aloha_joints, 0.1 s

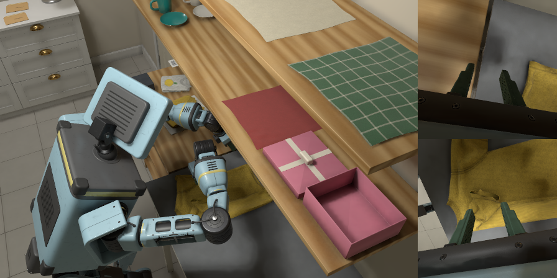R joints 127 29 -85 108 99 -88 -11, 461 -63 165, 1 14 -99, 100 0 1, 46. L joints 106 24 -74 74 57 -79 48, 695 152 64, 42 -1 -91, 0 -100 1, 45. Torso joints 365. Base. Camera 80 -1046 1449, 27 65 -71, 91 -41 -2
[1.854, 0.419, -1.297, 1.295, 1.001, -1.374, 0.844, 0.41, 2.212, 0.508, -1.484, 1.882, 1.734, -1.532, -0.188, 0.42, 0.365, 0.000, 0.000, 0.000]

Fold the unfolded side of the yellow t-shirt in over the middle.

[1.853, 0.389, -1.299, 1.274, 0.990, -1.374, 0.855, 0.41, 2.200, 0.494, -1.482, 1.891, 1.719, -1.528, -0.259, 0.42, 0.365, 0.000, 0.000, 0.000]
